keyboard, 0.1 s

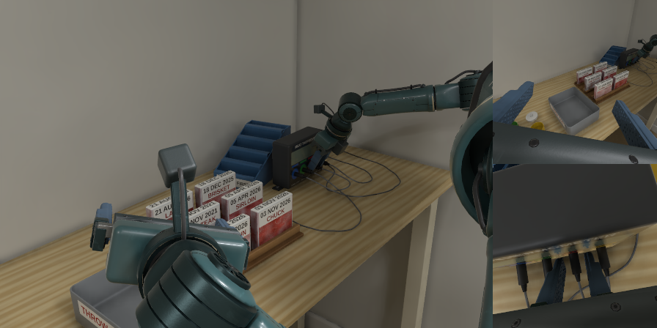R 183 570 1335, -36 88 31, 66 0 75, 27. L -91 262 466, -26 22 94, 94 28 19, 110. Base. Camera 620, -1 39 92, 100 3 0

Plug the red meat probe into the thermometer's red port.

R> d3 r6 s3
